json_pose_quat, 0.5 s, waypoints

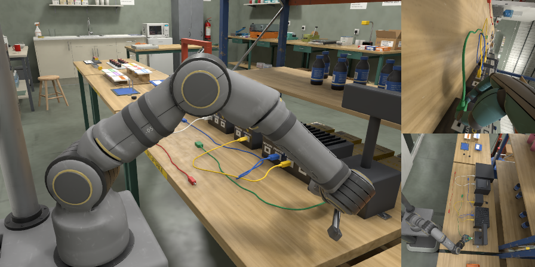R 587 -98 40, 78 13 -61, -12 99 4, 8, tips 13 24 104, 13 52 105, 5 37 53. Base. Camera 24 -538 444, 41 84 -35, 90 -44 0
{"arm": {"position": [0.587, -0.098, 0.040], "rotation": [0.437, -0.047, 0.897, 0.047], "gripper": 0.008, "thumb": [0.013, 0.024, 0.104], "index": [0.013, 0.052, 0.105], "middle": [0.005, 0.037, 0.053]}, "base": [0.000, 0.000, 0.000]}

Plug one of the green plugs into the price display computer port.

{"arm": {"position": [0.598, -0.100, 0.040], "rotation": [0.432, -0.055, 0.900, 0.039], "gripper": 0.000, "thumb": [0.016, 0.048, 0.095], "index": [0.017, 0.029, 0.095]}, "base": [0.000, -0.001, 0.000]}
